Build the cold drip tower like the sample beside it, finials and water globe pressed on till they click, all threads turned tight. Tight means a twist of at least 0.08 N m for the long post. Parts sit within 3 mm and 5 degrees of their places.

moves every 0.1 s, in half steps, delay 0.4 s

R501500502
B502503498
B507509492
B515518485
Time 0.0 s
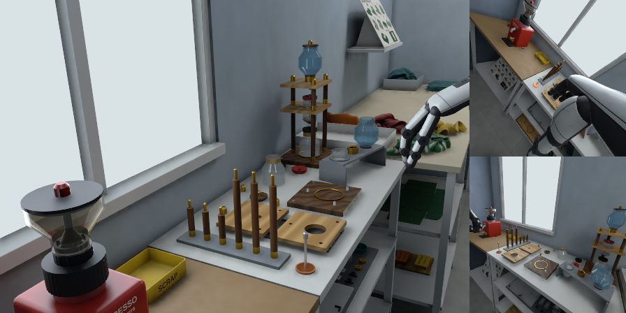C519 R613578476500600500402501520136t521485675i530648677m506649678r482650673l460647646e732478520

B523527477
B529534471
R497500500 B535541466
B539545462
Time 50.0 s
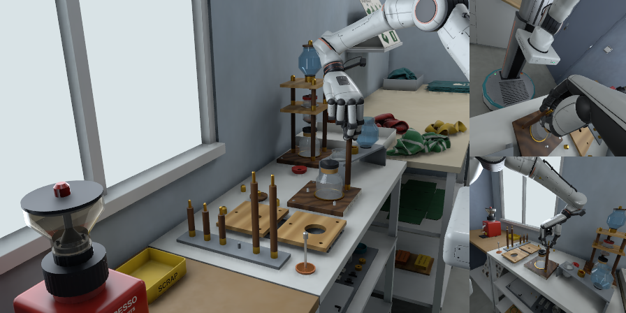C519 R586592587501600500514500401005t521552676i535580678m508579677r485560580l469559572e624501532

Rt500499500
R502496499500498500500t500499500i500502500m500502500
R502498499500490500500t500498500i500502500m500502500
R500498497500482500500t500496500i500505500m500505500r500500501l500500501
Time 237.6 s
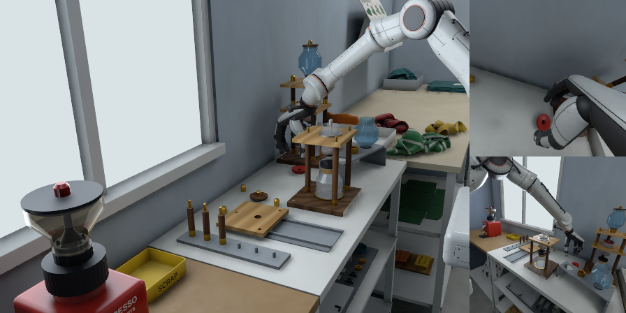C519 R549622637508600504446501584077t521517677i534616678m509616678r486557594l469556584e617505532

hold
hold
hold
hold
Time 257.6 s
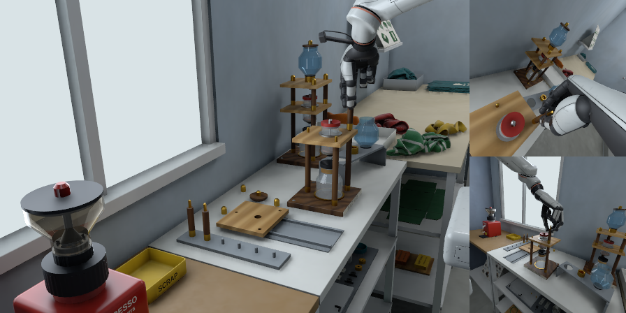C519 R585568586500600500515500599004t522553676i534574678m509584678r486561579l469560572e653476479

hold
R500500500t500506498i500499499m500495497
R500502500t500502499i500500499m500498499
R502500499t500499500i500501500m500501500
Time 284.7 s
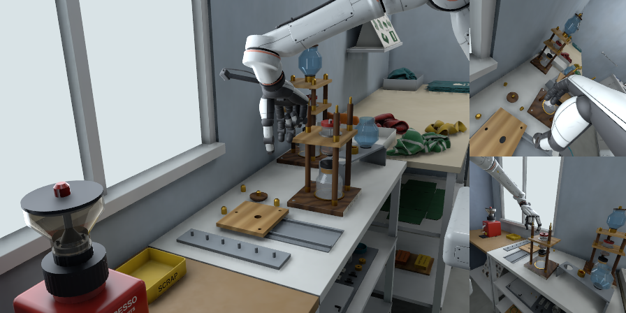C519 R525588549501600500547499588089t521511676i534622678m509622678r486557594l470555584e610489491

R456598490500504503500
R461596490
R479578494500502503500
R496554498500502503500
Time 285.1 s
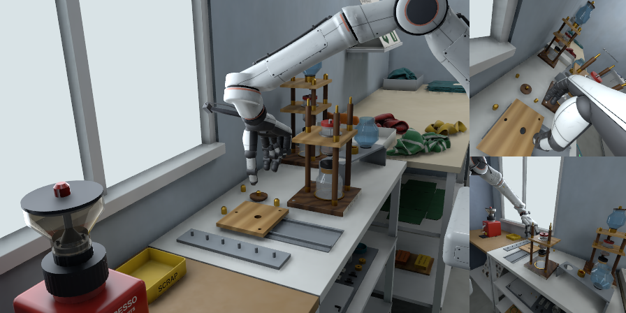C519 R514608546501600500549499587089t521511676i534622678m509622678r486557594l470555584e595500492

R503528500
hold
hold
hold
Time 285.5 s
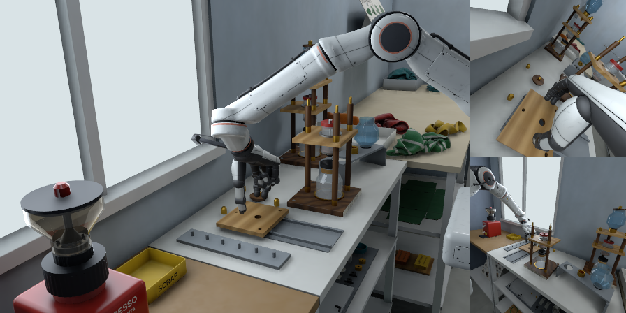C519 R507627544501600500551499586089t521511676i534622678m509622678r486557594l470555584e584513493

hold
hold
hold
hold
hold
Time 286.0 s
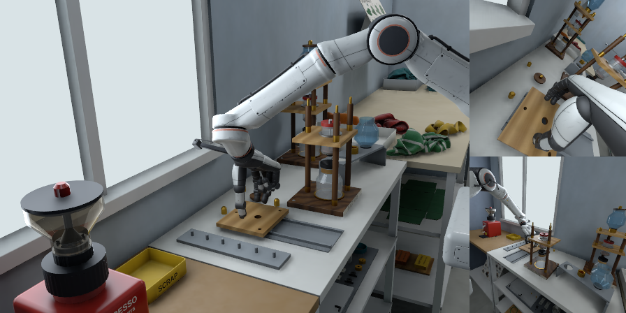C519 R507629544500600500552500586089t521511676i534622678m509622678r486557594l470555584e583514493

Rt500498501i500504500m500501500
Rt500483500i499521495m499512498r499500508l500500502
Rt500460493i498543485m499530492r497515540l501499521
Rt500447479i497551475m497550479r494563563l495530558
Rt501456475i496535480m497546476r494614543l488590553
Rt498476481i498521484r496608508l484620508
Rt500492491i499509492m499514489r503564486l487589475
Rt500497495r503523488l498539471
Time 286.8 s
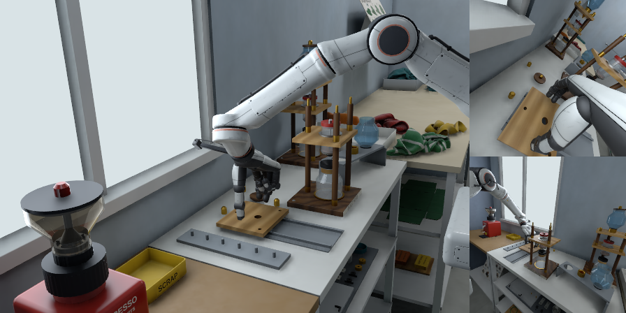C519 R507629544500600500552500586126t521492676i533644672m509636675r485558608l470554590e583514493

Rt501499497r502508495l501511487
R503506500t500505502i500495505m500495505r500497504l504499502
R503522500500502500500t500505504m500495506r500496505l502497504
R501534502t500505503i500495505m500495505r500495505l502496505
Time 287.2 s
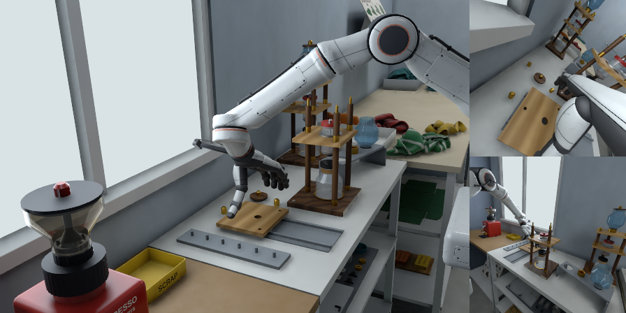C519 R507629544500600500551500586136t520448651i530683649m506682651r480678648l454669628e583514493

R501536502t500502501i500499500m500500499
R503532500500500500500t500505503i500498501m500499500
R503528500t500501501i500501500
R503518500t500503503i500498502m500498502
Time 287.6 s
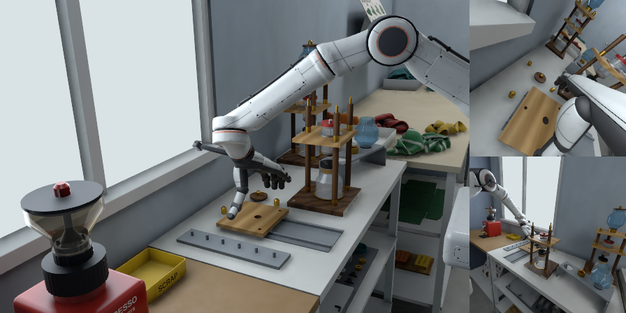C519 R507632544500600500552500585136t521452652i530681651m506681653r482681648l457676620e582515494

Rt500498499i500500502m500499502
Ri500499501
hold
hold
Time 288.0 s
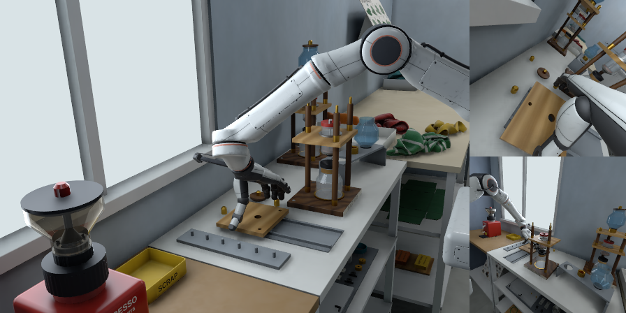C519 R507639544501600500552500585136t521456655i530679653m506679653r482680649l457675622e579520494

Rt501503505i500494506m500495505r500495505l501497504
Rt501511510i500489511m500489510r500489510l502492509
Ri500488511m500488511r500488511l502491510
Rt500512507i500487510m500488510r500488510l502489511
Rt500507504i500486509m500488509r500488509l501488510
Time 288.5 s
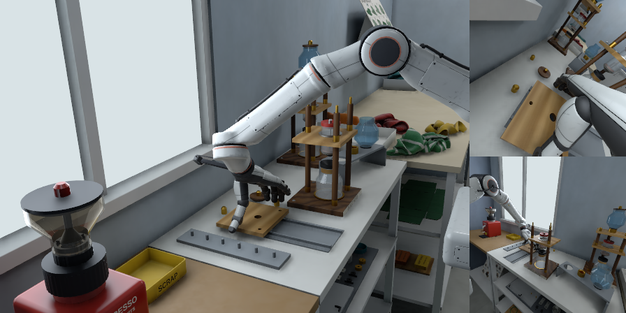C519 R507640544500600500552500585136t521454654i530678654m506679655r482680649l457675622e579520494

Ri500487508m500488508r500488508l501488510
Rt500494498i500499500m500487507r500488508l500488508
Rt500498498i500498500m500501498r500497502l499498501
Rt500508504i500495501m500503497r500499500
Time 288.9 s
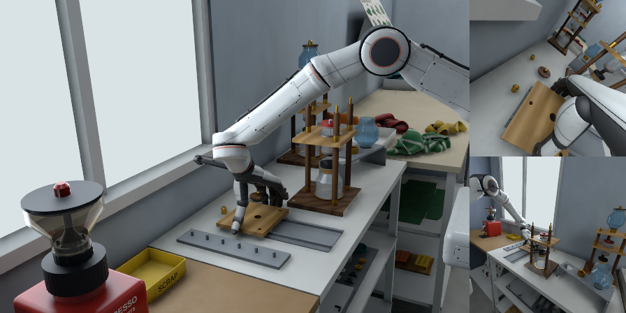C519 R507640544500600500552500585136t522467665i530663668m506664669r482665663l460662635e579520494

Rt500519509i500489504m500502497r500504498
Rt500514506i500490503m500496500r500496501
Rt500515505i500483507m500490504l500497502
Rt499516503i500481507m500489504r501493502l501495504
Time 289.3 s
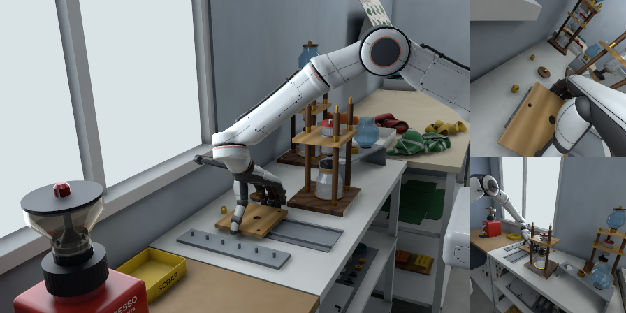C519 R507640544501600500552500585136t522464664i530658671m506656674r482655670l460650643e579520494

hold
R503502500t497515503
R503496500
R503484500t495514503i500479506r500493502
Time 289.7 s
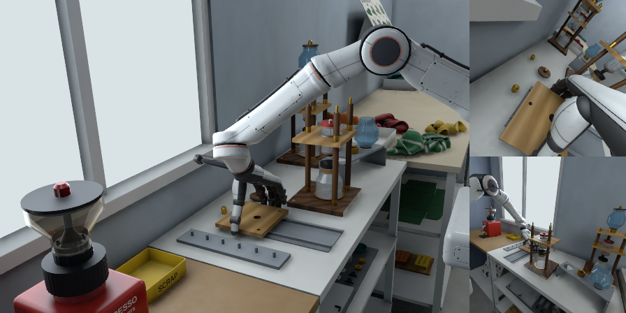C519 R507640544500600500552500585136t523471668i530658672m506657673r482657669l460650643e579520494

R504458502
R508428507
R513406510
R516400510t494514503r501493502
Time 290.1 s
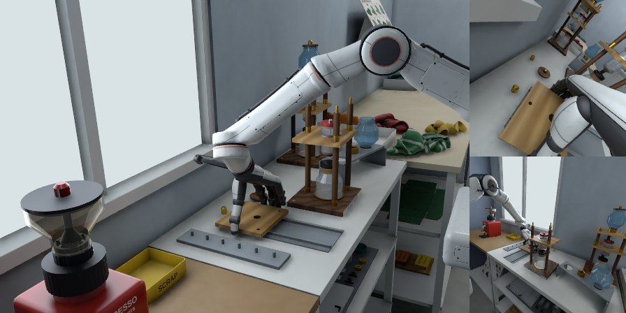C519 R507640544500600500552500585136t524472668i530659672m506657674r482657669l461647646e579520494

R517396512
R520398512
R520398512
R520396512
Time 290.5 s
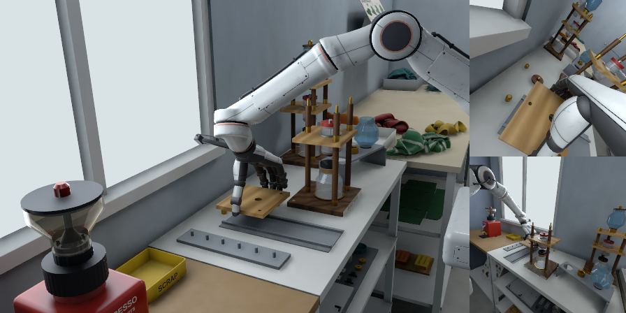C519 R509624545500600500552500585136t524472668i530658672m506657674r482657669l461647646e584512494

R520396512t495513503i500480507m501490502r501492502
R520398512
R517400512
R517400512
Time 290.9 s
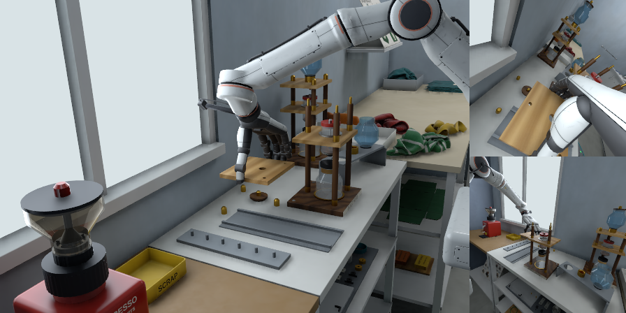C519 R512601548500600500552500585136t523471668i530658672m506657674r482657669l461647646e593502493

R523400515
R531404519
R544408526
R558422533
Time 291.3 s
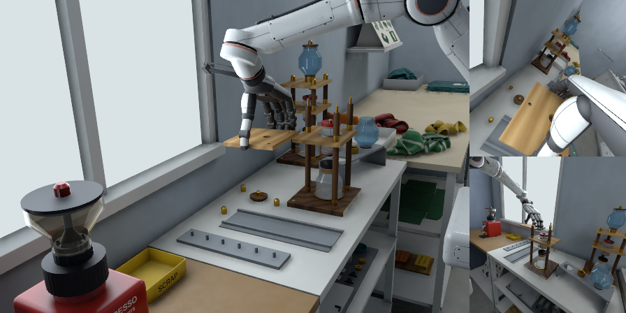C519 R516579550500600500552500585136t522471668i531658673m506657674r483656669l461647646e601495493

R569438542t495512503i499480506r500492503
R580456548
R587476551
R591490552t496512503m500492502r500490503
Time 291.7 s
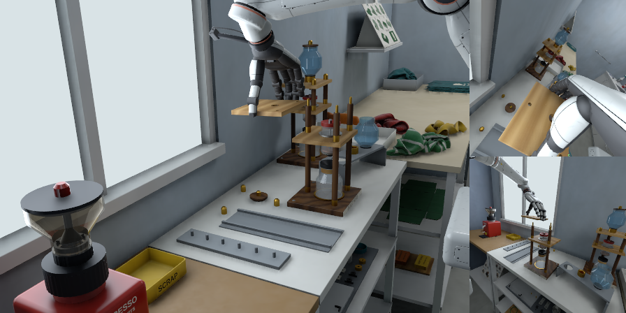C519 R523559555500600500552500585136t522471668i531658673m506657674r483656669l461647646e608490492

R591498552
R588500552
R586504549
R586514546
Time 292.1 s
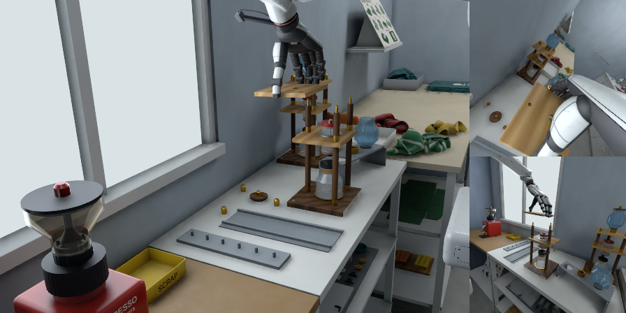C519 R541551566500600499552501585136t522470668i530657673m506656674r482656670l461647646e621484493

R565524533
R533534515
R507532502
hold
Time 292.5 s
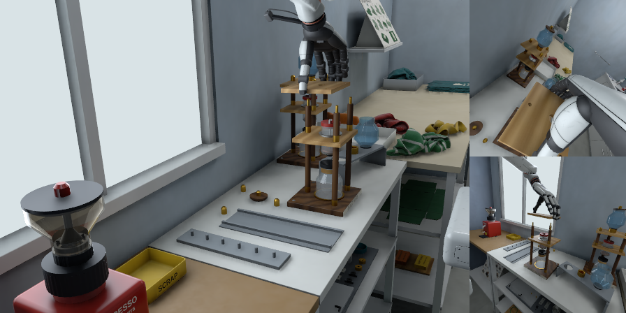C519 R560552578499600499552501586136t522470667i530657673m506656675r482655670l461647646e633480491

hold
hold
R502498499
hold
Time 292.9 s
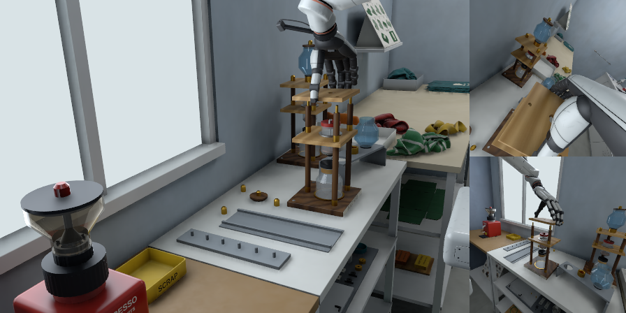C519 R566559581500600499552501585136t522470667i530657673m506656675r482655670l461647646e637479491

Rt497512503r500490503
R502498499
hold
R502498499
hold
Rt496512503r501489503
R502498499
R503500497504498502500
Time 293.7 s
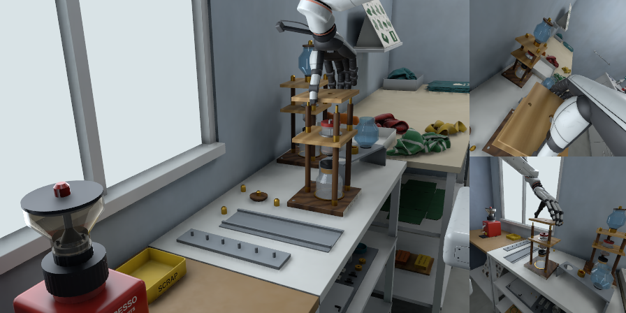C519 R566559581500600500552500585136t522469667i530656673m506656675r482655670l461647646e636479491

R503502497505498503500
R504500499504498502500
R503500500
Ri499482505m501494500
R502500499
hold
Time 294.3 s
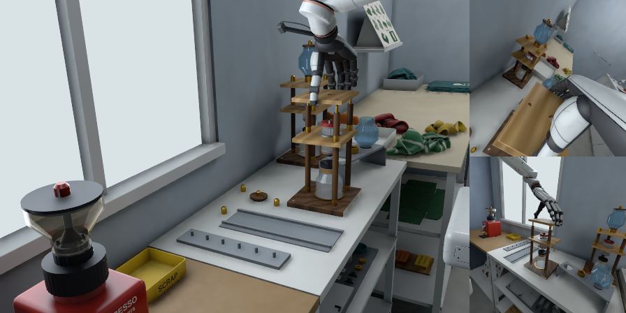C519 R566560581499600502551499586136t522469667i530656673m506655675r482654670l461647646e638479490

hold
hold
R503498500499502498500
hold
R503498500
